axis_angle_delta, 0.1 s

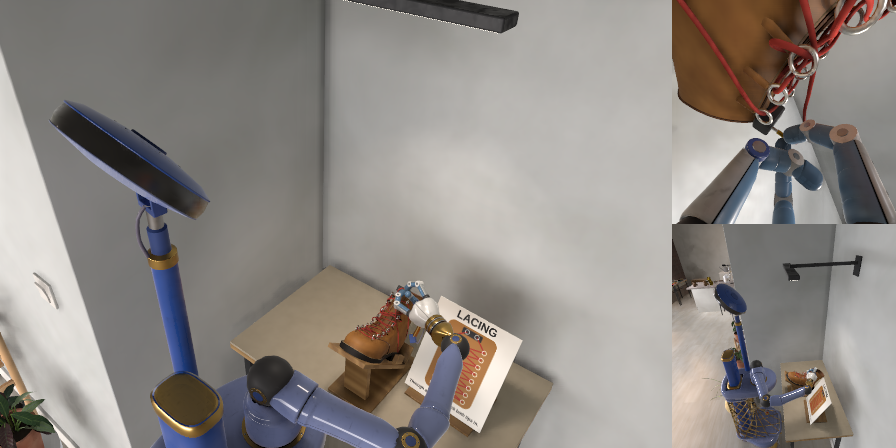R 579 -42 1087, 43 90 -1, -55 27 79, 14, tips 0 28 99, 8 4 133, -8 3 133. Base. Camera -517 -618 2174, 65 50 -57, 62 -79 2

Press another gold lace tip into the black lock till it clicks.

position: 0.0 0.0 0.0; gripper: 0.0; thumb: 0.0 0.0 0.2; index: -0.9 -0.4 -0.4; middle: 0.9 -0.4 -0.4
base: 0.0 0.0 0.0
